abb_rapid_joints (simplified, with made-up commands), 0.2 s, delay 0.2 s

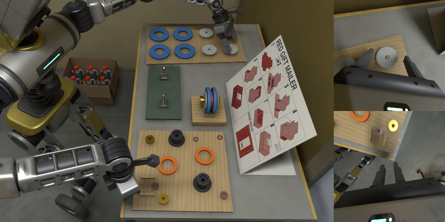R joints 115 39 -118 93 -71 78 -8, 478 -202 142, 0 0 -100, 82 -57 0, 23. L joints 95 68 -119 45 -52 46 -36, 529 632 59, 53 0 -85, 0 -100 0, 84. Torso joints 414. Base. Camera 708 -418 909, -26 54 -80, 90 44 0
T_ROB_R: MoveAbsJ [115.2,39.2,-117.9,93.2,-71.0,78.5,-7.9], v10, fine, tool0;
T_ROB_R: g_MoveTo 23.3;
T_ROB_L: MoveAbsJ [94.6,68.3,-118.9,45.1,-51.9,46.5,-35.9], v10, fine, tool0;
T_ROB_L: g_MoveTo 84.0;
Set_torso [414.4];
Set_base [0.0,0.0,0.0];

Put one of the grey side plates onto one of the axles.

T_ROB_L: MoveAbsJ [88.8,66.8,-116.9,42.5,-47.9,44.2,-39.3], v150, fine, tool0;
